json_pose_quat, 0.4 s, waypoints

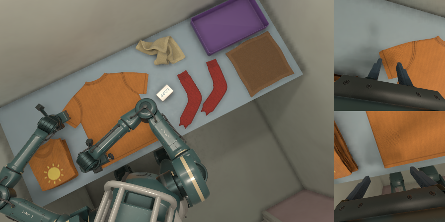R 257 123 908, -9 6 -99, -3 -100 -6, 110. L 545 207 870, 30 1 -95, 0 -100 -1, 40. Base. Camera 199 -188 2061, 12 -6 -99, -45 -89 0
{"right": {"position": [0.257, 0.123, 0.908], "rotation": [0.031, -0.999, 0.013, 0.043], "gripper": 0.110}, "left": {"position": [0.545, 0.207, 0.870], "rotation": [0.004, -0.988, 0.001, -0.154], "gripper": 0.040}, "base": [0.000, 0.000, 0.000]}

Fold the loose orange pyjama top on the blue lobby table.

{"right": {"position": [0.247, 0.131, 0.901], "rotation": [0.009, -1.000, 0.001, -0.001]}, "left": {"position": [0.545, 0.207, 0.871]}}
